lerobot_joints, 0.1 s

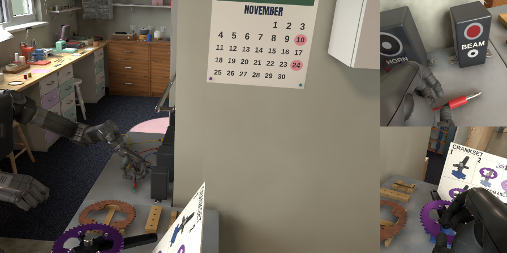R joints 107 102 -85 131 -99 44 -133, 424 -348 1022, 34 38 -86, 94 -13 31, 7, tips 17 31 106, 18 62 108, 6 44 74, -10 40 66, -22 39 60. L joints 57 28 -47 101 34 -77 70, 586 80 858, 9 -42 -91, -98 -21 0, 7, tips 17 -31 106, 18 -62 108, 7 -43 74, -10 -40 66, -22 -39 60. Torso joints 216. Base. Camera 873 -1157 1578, -6 93 -36, 100 8 4
{"right_j1.pos": 106.5, "right_j2.pos": 102.5, "right_j3.pos": -84.9, "right_j4.pos": 130.8, "right_j5.pos": -99.3, "right_j6.pos": 44.4, "right_j7.pos": -132.5, "right_grip.pos": 7, "right_thumb_x.pos": 17.5, "right_thumb_y.pos": 31.2, "right_thumb_z.pos": 106.3, "right_index_x.pos": 18.2, "right_index_y.pos": 62.4, "right_index_z.pos": 108.1, "right_middle_x.pos": 6.4, "right_middle_y.pos": 43.7, "right_middle_z.pos": 74.2, "right_ring_x.pos": -9.6, "right_ring_y.pos": 40.1, "right_ring_z.pos": 65.8, "right_little_x.pos": -21.6, "right_little_y.pos": 39.1, "right_little_z.pos": 59.5, "left_j1.pos": 57.2, "left_j2.pos": 28.4, "left_j3.pos": -46.9, "left_j4.pos": 101.4, "left_j5.pos": 33.8, "left_j6.pos": -77.3, "left_j7.pos": 70.4, "left_grip.pos": 7, "left_thumb_x.pos": 17.2, "left_thumb_y.pos": -31.0, "left_thumb_z.pos": 106.1, "left_index_x.pos": 17.8, "left_index_y.pos": -62.4, "left_index_z.pos": 107.7, "left_middle_x.pos": 6.7, "left_middle_y.pos": -43.1, "left_middle_z.pos": 73.7, "left_ring_x.pos": -10.1, "left_ring_y.pos": -40.2, "left_ring_z.pos": 66.1, "left_little_x.pos": -21.5, "left_little_y.pos": -38.7, "left_little_z.pos": 59.5, "t1.pos": 216.2, "forward.pos": 0.0, "left.pos": 0.0, "turn_left.pos": 0.0}

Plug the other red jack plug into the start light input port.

{"right_j1.pos": 106.5, "right_j2.pos": 102.5, "right_j3.pos": -84.9, "right_j4.pos": 130.8, "right_j5.pos": -99.3, "right_j6.pos": 44.4, "right_j7.pos": -132.5, "right_grip.pos": 7, "right_thumb_x.pos": 17.0, "right_thumb_y.pos": 31.3, "right_thumb_z.pos": 106.3, "right_index_x.pos": 18.2, "right_index_y.pos": 62.2, "right_index_z.pos": 108.1, "right_middle_x.pos": 6.3, "right_middle_y.pos": 43.7, "right_middle_z.pos": 74.4, "right_ring_x.pos": -9.7, "right_ring_y.pos": 40.1, "right_ring_z.pos": 65.4, "right_little_x.pos": -21.4, "right_little_y.pos": 39.1, "right_little_z.pos": 59.6, "left_j1.pos": 57.2, "left_j2.pos": 28.0, "left_j3.pos": -47.2, "left_j4.pos": 101.0, "left_j5.pos": 33.6, "left_j6.pos": -77.1, "left_j7.pos": 70.3, "left_grip.pos": 7, "left_thumb_x.pos": 17.3, "left_thumb_y.pos": -31.0, "left_thumb_z.pos": 106.1, "left_index_x.pos": 17.4, "left_index_y.pos": -62.3, "left_index_z.pos": 107.6, "left_middle_x.pos": 6.7, "left_middle_y.pos": -43.2, "left_middle_z.pos": 73.9, "left_ring_x.pos": -10.1, "left_ring_y.pos": -40.2, "left_ring_z.pos": 66.1, "left_little_x.pos": -21.2, "left_little_y.pos": -38.7, "left_little_z.pos": 59.7, "t1.pos": 216.2, "forward.pos": 0.0, "left.pos": 0.0, "turn_left.pos": 0.0}
